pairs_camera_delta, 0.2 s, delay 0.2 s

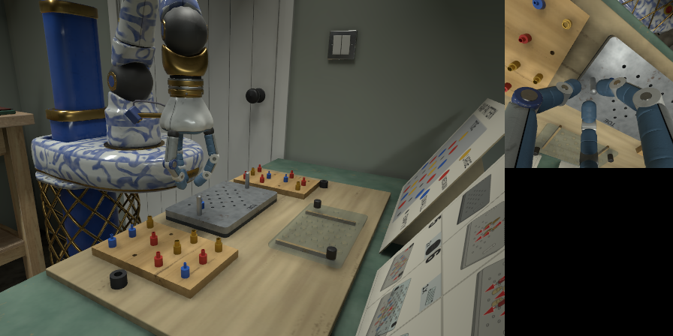R -118 19 599, -3 96 29, 42 -25 87, 20, tips 0 -18 147, 16 9 147, -15 9 147. Base. Camera 301, 3 -96 -28

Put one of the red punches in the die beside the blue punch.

position x=-36 y=+39 z=-75 rotation rx=+0.2 ry=-6.3 rz=-1.6 grip=+1 thumb thumb_x=+0 thumb_y=+0 thumb_z=+0 index index_x=+0 index_y=+0 index_z=+0 middle middle_x=+0 middle_y=+0 middle_z=+0 | base forward=+0 left=+0 turn_left=+0.0
